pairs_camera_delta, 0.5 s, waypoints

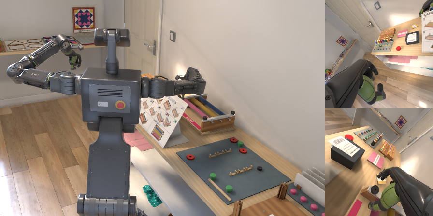R 121 -97 2301, -6 90 44, -49 -41 77, 76, tips 16 1 125, 23 92 126, 6 92 126, -10 40 66, -21 39 60. L -524 -237 1980, -5 90 44, -26 41 -87, 16, tips 17 -26 107, 17 -69 108, 6 -44 74, -10 -40 66, -22 -39 60. Base. Camera 1857, 6 -90 -44

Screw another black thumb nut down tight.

R: position x=-1 y=+10 z=+4 grip=-37 thumb thumb_x=-1 thumb_y=+20 thumb_z=+0 index index_x=+0 index_y=-18 index_z=+0 middle middle_x=+0 middle_y=-17 middle_z=+0 ring ring_x=+0 ring_y=+0 ring_z=+0 little little_x=+0 little_y=+0 little_z=-1 | L: position x=+0 y=+0 z=+0 grip=+1 thumb thumb_x=+0 thumb_y=+0 thumb_z=+0 index index_x=+0 index_y=+0 index_z=+0 middle middle_x=+0 middle_y=+0 middle_z=+0 ring ring_x=+0 ring_y=+1 ring_z=+0 little little_x=+1 little_y=+0 little_z=+0
